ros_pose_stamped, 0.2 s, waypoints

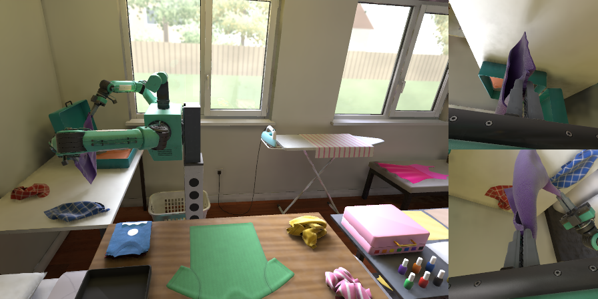R 530 -179 1237, 45 41 -80, -67 74 0, 2. L 577 55 1013, -2 -65 -76, 100 -1 -1, 4. Base. Camera -72 1515 1646, -16 -92 -37, -99 15 4
right_pose: {position: {x: 0.5297, y: -0.1793, z: 1.2366}, orientation: {x: -0.340, y: 0.885, z: 0.116, w: 0.297}}
right_gripper: {position: 0.0025}
left_pose: {position: {x: 0.5766, y: 0.0553, z: 1.0132}, orientation: {x: 0.665, y: 0.661, z: -0.251, w: 0.240}}
left_gripper: {position: 0.0038}
base: {forward: 0.0000, left: 0.0000, turn_left: 0.000}

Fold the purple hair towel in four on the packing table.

right_pose: {position: {x: 0.5219, y: -0.1492, z: 1.2630}, orientation: {x: -0.343, y: 0.880, z: 0.121, w: 0.304}}
right_gripper: {position: 0.0002}
left_pose: {position: {x: 0.5801, y: 0.0316, z: 0.9907}, orientation: {x: 0.656, y: 0.650, z: -0.276, w: 0.267}}
left_gripper: {position: 0.0060}
base: {forward: 0.0004, left: 0.0000, turn_left: 0.000}
